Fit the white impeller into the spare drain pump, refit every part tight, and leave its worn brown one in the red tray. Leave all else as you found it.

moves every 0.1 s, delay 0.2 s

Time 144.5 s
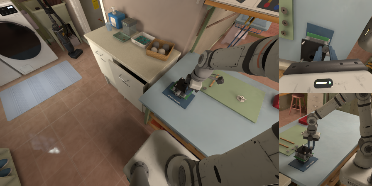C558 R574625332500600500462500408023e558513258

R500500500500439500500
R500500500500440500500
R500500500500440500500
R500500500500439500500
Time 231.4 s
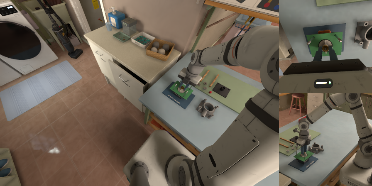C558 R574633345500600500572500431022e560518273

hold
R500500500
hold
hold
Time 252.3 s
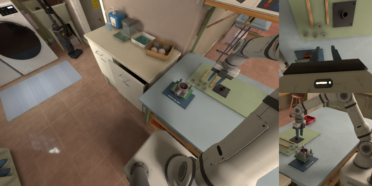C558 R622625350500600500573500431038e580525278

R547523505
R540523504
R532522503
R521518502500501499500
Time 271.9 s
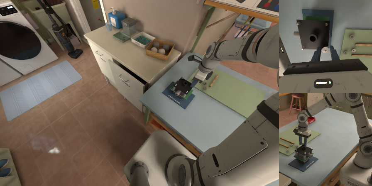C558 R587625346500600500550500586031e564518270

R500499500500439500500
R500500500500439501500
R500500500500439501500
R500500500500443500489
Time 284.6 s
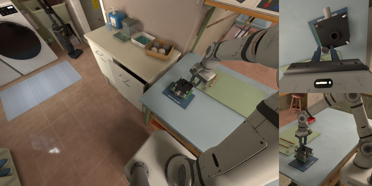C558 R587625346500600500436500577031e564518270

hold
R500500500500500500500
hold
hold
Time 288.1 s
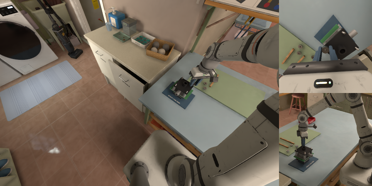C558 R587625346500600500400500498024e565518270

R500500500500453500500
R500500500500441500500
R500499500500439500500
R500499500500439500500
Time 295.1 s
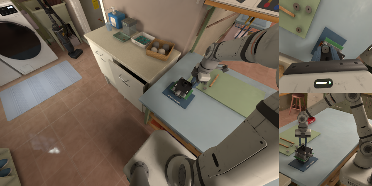C558 R587626346500600500498500400030e565518271

R500500499500443500500
R500500500500443500500
R500500500500442500500
R500500500500442500500
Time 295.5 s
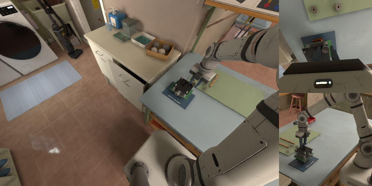C558 R587626346500600500573500431030e565518271

R500500500500442501500
R500499500500442501500
R500500500500442500500
R500500500500443500500
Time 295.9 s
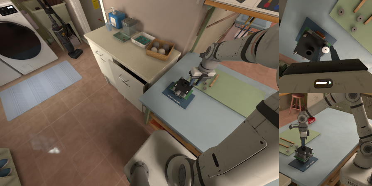C558 R587626346500600500600500509030e565518271

R500500500500446500486
R500499500500465500500
R500499500500486500500
hold
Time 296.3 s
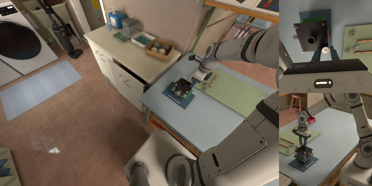C558 R587626346500600500562500579030e565518271

hold
hold
hold
R500500500500507500500
R500500500500514500500
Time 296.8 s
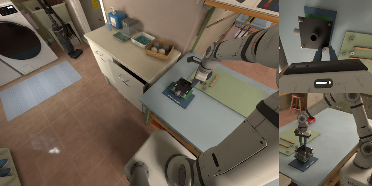C558 R587626346500600500551500586022e565518271

R500503500500518500500
R500505500500520500500
R500505499500525500500
R500505499500531500500
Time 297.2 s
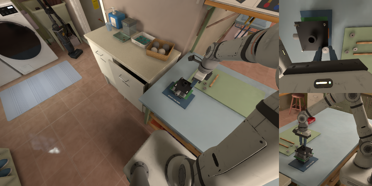C558 R587626346500600500567500574022e565518271

R500505499500534500500
R500505499500534500500
R500505499500534499500
R500505499500535499500
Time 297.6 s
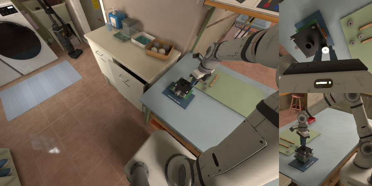C558 R587626346500600500590500544022e565518271

R499505499499535500500
R499505499499534501500
R499505499499534500500
R499505499500534500500
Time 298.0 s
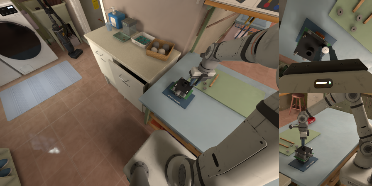C558 R587626346501600500600499496022e565518271

R499505499500526501500
R499505499499518501500
R500500500500495500500
hold
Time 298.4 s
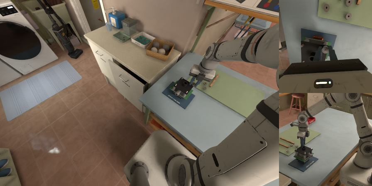C558 R587626346500600500588500452022e565518271

hold
hold
hold
R500502500500507500500
R500504500500514500500
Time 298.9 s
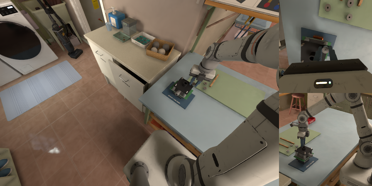C558 R587626346500600500591500457022e565518271

R500504500500513500500
hold
hold
R500502500
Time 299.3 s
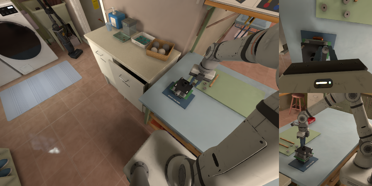C558 R587626346500600500585500447022e565518271

R500500500500501500510
hold
hold
hold
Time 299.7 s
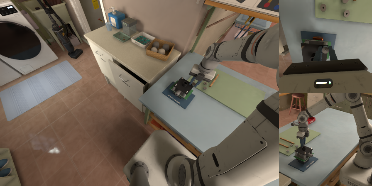C558 R587626346500600500584500446022e565518271

hold
hold
R500489500
R501479502
R505478508
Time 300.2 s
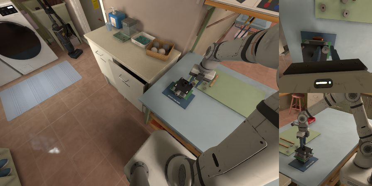C558 R587626346500600500584500445032e565518271

R511485517500498500500
R518496528500488500500
R523504534500475500500
R524512535500462500500
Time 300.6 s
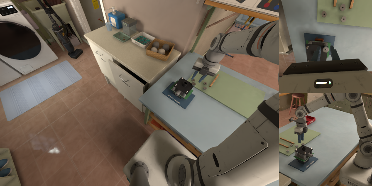C558 R591618351500600500585500448032e565518270

R522519532500454500500
R519525529500450499500
R517530525501449499500
R514533520501449500500
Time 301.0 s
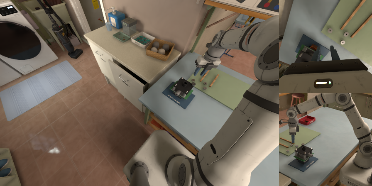C558 R600623365500600500600500502032e571525284

R511533515501449500500
R507530510500448500500
R503526506500450500500
R502520503501457500500
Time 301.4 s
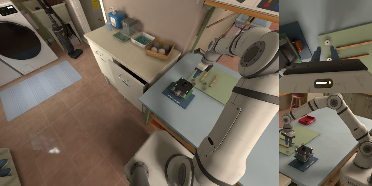C558 R605635372500600500578500562032e576535295

R501514501501467500500
R500507500500481500500
R500502500500493500500
hold
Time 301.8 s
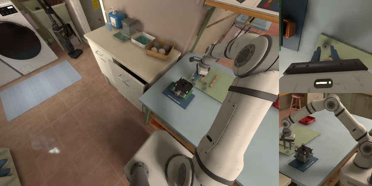C558 R607645374500600501524500597032e578539299

hold
hold
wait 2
R499506500
R499512500500501500500
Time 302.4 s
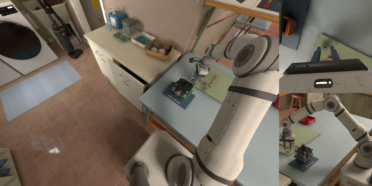C558 R607645374500600501521500598032e578539299

R500514500
R500510500500501500488
R500506500
hold
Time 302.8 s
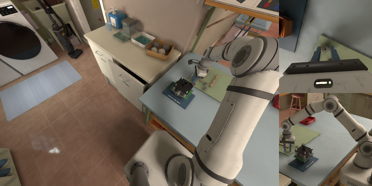C558 R606649374500600501522500598032e579541301

hold
hold
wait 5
R500489500
R499477499500498500500
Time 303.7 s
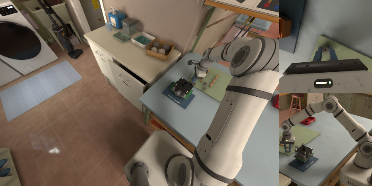C558 R606650374500600500522500597023e579541301

R495462496500492500500
R489454493500484500500
R480451488500475500500
R473455483500469500500
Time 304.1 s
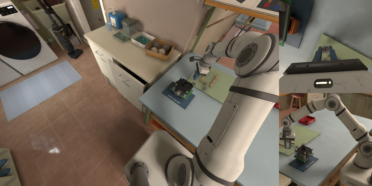C558 R605639373500600501515500599023e577538298

R467461478500467500500
R462467476500467500500
R458473474500467500500
R456478472500467500500
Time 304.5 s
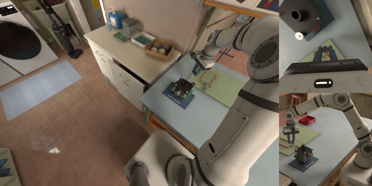C558 R593621366500600501471499596023e570527286

R455484471499467500500
R455488471499467501500
R459493474499467501500
R465497478500468501500
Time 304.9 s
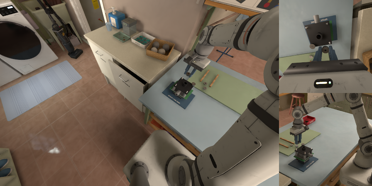C558 R574613354500600500429500571023e561518272

R475501485500472500500
R484503490500478500500
R492502495499488500500
hold
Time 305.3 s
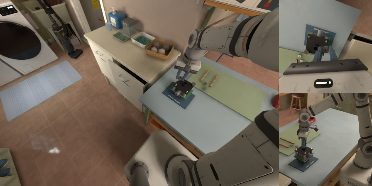C558 R561612346500600500406500534023e556514263

R500500500500500501500
hold
hold
hold
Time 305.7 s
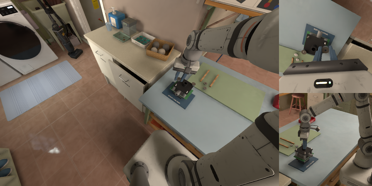C558 R560612345499600500404499528023e555514262

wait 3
R500510500
R500519500
R500521500
R500515500500502500500
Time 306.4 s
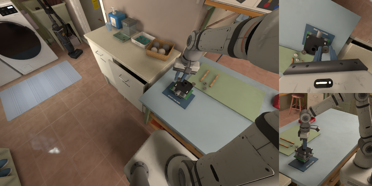C558 R560613345499600500404499528023e555514262

R500511499500512500500
R500509500500523500500
R500509500500529500500
R500509500500528499500
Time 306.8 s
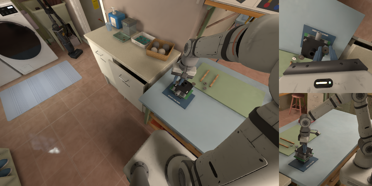C558 R560621345499600500406499534023e555515266

R500505500500518499500
hold
hold
hold
